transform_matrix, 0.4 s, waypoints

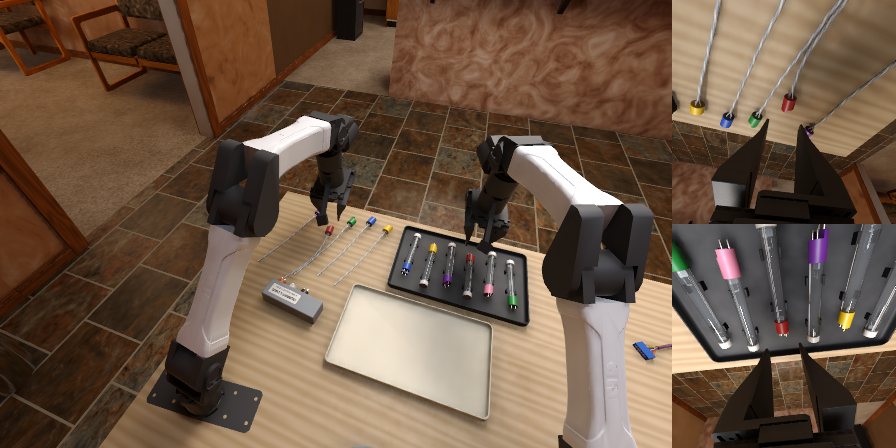R 507 -167 859, 17 1 -99, 0 100 1, 38. L 510 186 862, 23 -3 -97, 3 100 -2, 38. Camera -81 20 1448, 68 18 -71, 25 -97 0
right matrix: -0.985 0.003 0.171 0.507 0.005 1.000 0.012 -0.167 -0.171 0.013 -0.985 0.859; gripper: 0.038
left matrix: -0.973 0.033 0.229 0.510 0.028 0.999 -0.025 0.186 -0.229 -0.018 -0.973 0.862; gripper: 0.038

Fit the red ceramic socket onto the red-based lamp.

right matrix: -0.984 0.049 0.170 0.491 0.015 0.980 -0.197 -0.159 -0.176 -0.191 -0.966 0.845
left matrix: -0.986 0.023 0.167 0.493 0.014 0.998 -0.054 0.194 -0.168 -0.051 -0.985 0.825
